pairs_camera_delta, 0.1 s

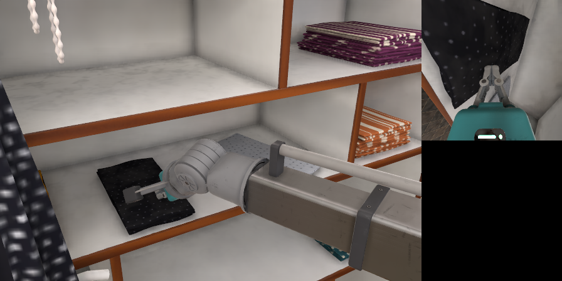R -101 104 773, -45 32 83, -39 -91 15, 0. Camera 1330, -1 -91 -41

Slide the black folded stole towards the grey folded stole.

position x=+11 y=+7 z=-8 rotation rx=-0.6 ry=+0.2 rz=-0.5 grip=+1
